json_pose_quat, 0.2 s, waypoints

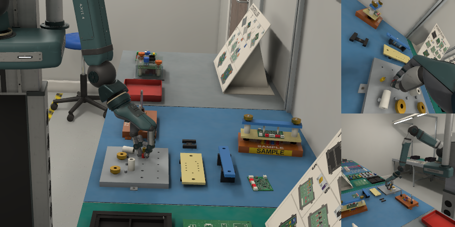R 358 429 30, 4 5 -100, 59 80 6, 0, tips 15 36 125, 16 56 126, 6 44 74. Base. Camera 1737 320 679, -93 12 -36, 11 99 4
{"arm": {"position": [0.358, 0.429, 0.030], "rotation": [0.010, 0.312, 0.950, 0.028], "gripper": 0.000, "thumb": [0.015, 0.036, 0.125], "index": [0.016, 0.056, 0.126], "middle": [0.006, 0.044, 0.074]}, "base": [0.000, 0.000, 0.000]}

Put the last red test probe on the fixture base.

{"arm": {"position": [0.358, 0.429, 0.038], "gripper": 0.001, "thumb": [0.017, 0.050, 0.120], "index": [0.018, 0.044, 0.122], "middle": [0.006, 0.044, 0.068]}}
